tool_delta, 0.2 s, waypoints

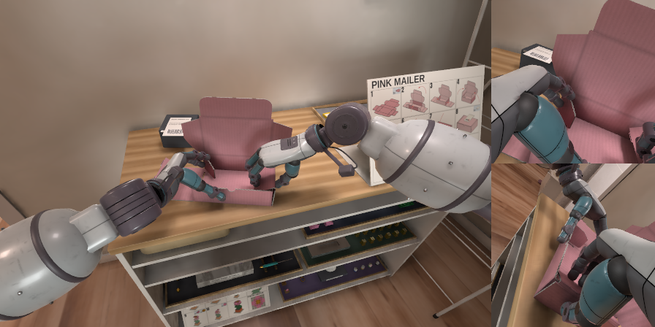R 61 458 457, -16 97 18, -98 -18 7, 37, tips 21 30 152, 30 88 154, 6 87 154. L -97 459 477, 68 62 39, 44 9 -89, 119, tips 20 15 151, 36 -126 154, 6 -127 155. Base. Head 0 41. Camera 513, 0 65 76, 100 0 0

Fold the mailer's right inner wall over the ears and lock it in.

R501493509515500500494t502506500i500498500m500500500 L493500508497498496487t502497501i494506502m500500500 B500500500
